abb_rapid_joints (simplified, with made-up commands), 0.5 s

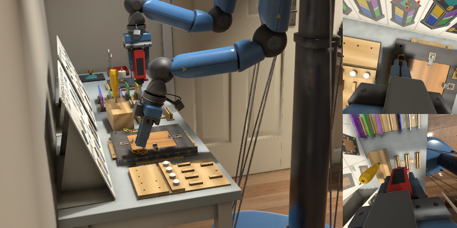R joints -8 9 102 0 -110 89, 478 -158 200, 0 0 -100, -99 -16 0, 46. L joints -1 -1 86 -3 -65 9, 499 221 60, 34 5 -94, 13 -99 0, 8. Torso joints 815. Base. Camera 526 1508 585, -9 -94 -33, -99 11 -5
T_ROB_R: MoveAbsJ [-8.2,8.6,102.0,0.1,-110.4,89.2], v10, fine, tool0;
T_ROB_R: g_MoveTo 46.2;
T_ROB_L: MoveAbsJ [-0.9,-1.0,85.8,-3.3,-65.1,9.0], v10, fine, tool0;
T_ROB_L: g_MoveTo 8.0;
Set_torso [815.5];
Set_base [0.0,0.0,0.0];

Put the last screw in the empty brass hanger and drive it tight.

T_ROB_R: MoveAbsJ [-8.2,8.6,102.2,0.1,-110.6,89.2], v10, fine, tool0;
T_ROB_R: g_MoveTo 36.7;
T_ROB_L: MoveAbsJ [-1.1,-0.8,84.3,-3.1,-63.8,9.3], v20, fine, tool0;
T_ROB_L: g_MoveTo 0.0;
Set_base [0.1,0.1,0.0];
